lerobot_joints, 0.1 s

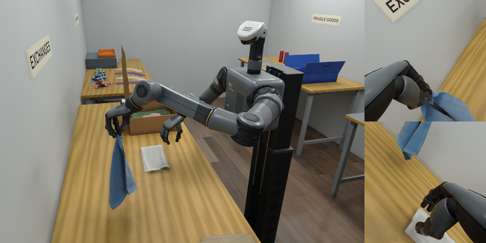R joints 15 42 -48 142 10 -91 57, 422 -75 189, 1 2 -100, 98 19 1, 34, tips 17 21 123, 26 72 125, 6 72 124, -15 72 121. L joints 68 66 -50 99 74 -60 24, 689 179 389, 12 -7 -99, -89 42 -14, 0, tips 17 -39 123, 23 -47 124, 6 -52 125, -13 -47 121. Torso joints 719. Base. Camera 691 1153 860, -23 -88 -41, -97 25 1
{"right_j1.pos": 15.3, "right_j2.pos": 42.3, "right_j3.pos": -48.2, "right_j4.pos": 142.2, "right_j5.pos": 9.7, "right_j6.pos": -91.1, "right_j7.pos": 56.9, "right_grip.pos": 36, "right_thumb_x.pos": 17.0, "right_thumb_y.pos": 21.2, "right_thumb_z.pos": 123.4, "right_index_x.pos": 25.8, "right_index_y.pos": 71.9, "right_index_z.pos": 124.5, "right_middle_x.pos": 5.6, "right_middle_y.pos": 72.1, "right_middle_z.pos": 124.5, "right_ring_x.pos": -14.8, "right_ring_y.pos": 72.1, "right_ring_z.pos": 121.4, "left_j1.pos": 68.0, "left_j2.pos": 66.0, "left_j3.pos": -50.1, "left_j4.pos": 99.1, "left_j5.pos": 74.3, "left_j6.pos": -60.1, "left_j7.pos": 24.3, "left_grip.pos": 0, "left_thumb_x.pos": 16.6, "left_thumb_y.pos": -39.2, "left_thumb_z.pos": 123.2, "left_index_x.pos": 23.4, "left_index_y.pos": -46.6, "left_index_z.pos": 123.6, "left_middle_x.pos": 5.6, "left_middle_y.pos": -51.8, "left_middle_z.pos": 125.4, "left_ring_x.pos": -12.6, "left_ring_y.pos": -47.3, "left_ring_z.pos": 121.4, "t1.pos": 718.6, "forward.pos": 0.0, "left.pos": 0.0, "turn_left.pos": 0.0}

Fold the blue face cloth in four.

{"right_j1.pos": 15.2, "right_j2.pos": 42.3, "right_j3.pos": -48.2, "right_j4.pos": 142.2, "right_j5.pos": 9.7, "right_j6.pos": -91.1, "right_j7.pos": 56.9, "right_grip.pos": 36, "right_thumb_x.pos": 17.0, "right_thumb_y.pos": 21.1, "right_thumb_z.pos": 123.4, "right_index_x.pos": 25.6, "right_index_y.pos": 71.9, "right_index_z.pos": 124.5, "right_middle_x.pos": 5.6, "right_middle_y.pos": 72.2, "right_middle_z.pos": 124.4, "right_ring_x.pos": -14.7, "right_ring_y.pos": 72.1, "right_ring_z.pos": 121.4, "left_j1.pos": 69.6, "left_j2.pos": 62.3, "left_j3.pos": -50.5, "left_j4.pos": 97.9, "left_j5.pos": 74.8, "left_j6.pos": -60.0, "left_j7.pos": 21.8, "left_grip.pos": 0, "left_thumb_x.pos": 22.0, "left_thumb_y.pos": -72.4, "left_thumb_z.pos": 106.2, "left_index_x.pos": 21.5, "left_index_y.pos": -28.5, "left_index_z.pos": 114.9, "left_middle_x.pos": 5.6, "left_middle_y.pos": -39.4, "left_middle_z.pos": 119.1, "left_ring_x.pos": -13.0, "left_ring_y.pos": -47.1, "left_ring_z.pos": 121.3, "t1.pos": 718.8, "forward.pos": 0.0, "left.pos": 0.0, "turn_left.pos": 0.0}
